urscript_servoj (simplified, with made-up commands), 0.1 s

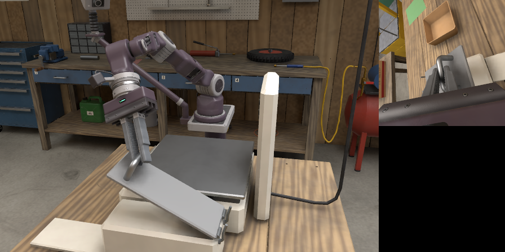R joints 25 55 54 45 -24 57 14, 764 -23 244, 53 36 -77, -1 -90 -43, 14. Camera 1368 242 570, -90 -23 -36, -24 97 -2
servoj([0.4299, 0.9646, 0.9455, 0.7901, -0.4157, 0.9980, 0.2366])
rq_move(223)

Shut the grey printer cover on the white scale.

servoj([0.4892, 1.0537, 0.9610, 0.7977, -0.3974, 0.9679, 0.1417])
rq_move(255)
